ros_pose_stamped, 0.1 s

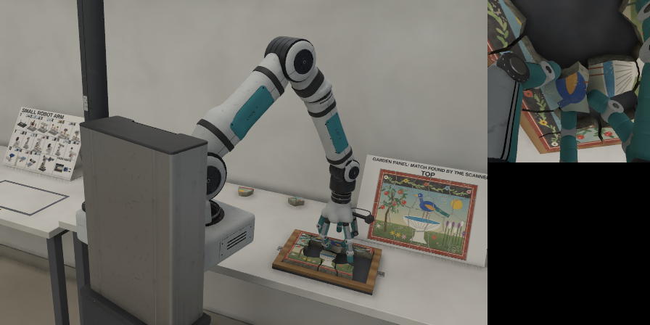R 542 -165 56, 3 0 -100, -58 82 -2, 40, tips 0 -26 147, 89 -29 145, 16 22 146, -18 25 147, -89 -29 145. Base. Camera -648 -639 746, 77 55 -33, 59 -80 5
pose: {position: {x: 0.5425, y: -0.1650, z: 0.0557}, orientation: {x: -0.304, y: 0.953, z: -0.005, w: 0.012}}
gripper: {position: 0.0402}
thumb: {thumb_x: 0.0000, thumb_y: -0.0264, thumb_z: 0.1469}
index: {index_x: 0.0893, index_y: -0.0292, index_z: 0.1451}
middle: {middle_x: 0.0157, middle_y: 0.0223, middle_z: 0.1461}
ring: {ring_x: -0.0181, ring_y: 0.0247, ring_z: 0.1471}
little: {little_x: -0.0891, little_y: -0.0286, little_z: 0.1447}
base: {forward: 0.0000, left: 0.0000, turn_left: 0.000}

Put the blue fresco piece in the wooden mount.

pose: {position: {x: 0.5420, y: -0.1646, z: 0.0499}, orientation: {x: -0.303, y: 0.953, z: -0.004, w: 0.013}}
gripper: {position: 0.0253}
thumb: {thumb_x: -0.0010, thumb_y: -0.0174, thumb_z: 0.1429}
index: {index_x: 0.0898, index_y: -0.0295, index_z: 0.1447}
middle: {middle_x: 0.0127, middle_y: 0.0183, middle_z: 0.1441}
ring: {ring_x: -0.0102, ring_y: 0.0137, ring_z: 0.1411}
little: {little_x: -0.0892, little_y: -0.0286, little_z: 0.1446}
base: {forward: 0.0000, left: 0.0000, turn_left: 0.001}
